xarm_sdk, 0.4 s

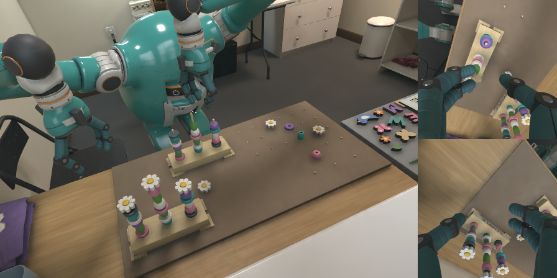R 401 -382 215, -1 1 -100, -54 84 1, 60, tips 0 -39 145, 12 38 147, -12 38 146. L 404 -83 231, 0 0 -100, 99 15 0, 32, tips 0 25 145, 12 -24 147, -12 -24 147. Base. Camera 909 -345 581, -67 35 -65, 55 83 -12
right.set_servo_cartesian([401.1, -381.9, 214.8, 179.3, -0.2, -147.4])
right.set_gripper_position(403)
right.move_thumb(0.0, -39.2, 145.5)
right.move_index(11.5, 37.6, 146.9)
right.move_middle(-11.5, 37.6, 146.4)
left.set_servo_cartesian([403.8, -83.2, 231.5, 179.8, 0.1, 98.5])
left.set_gripper_position(217)
left.move_thumb(0.0, 25.4, 145.3)
left.move_index(11.5, -23.8, 146.6)
left.move_middle(-11.5, -24.1, 146.8)
base.move(0.0, 0.0, 0.0)

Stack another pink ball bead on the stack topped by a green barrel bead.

right.set_servo_cartesian([401.3, -381.7, 214.8, 179.3, -0.2, -147.4])
right.set_gripper_position(406)
right.move_thumb(0.0, -39.4, 145.5)
right.move_index(11.5, 38.0, 147.0)
right.move_middle(-11.5, 37.8, 147.2)
left.set_servo_cartesian([464.7, -10.7, 213.7, 179.4, 0.0, 102.7])
left.set_gripper_position(223)
left.move_thumb(0.0, 25.9, 145.3)
left.move_index(11.5, -24.3, 146.6)
left.move_middle(-11.5, -24.6, 146.7)
base.move(-0.1, 0.3, 0.0)
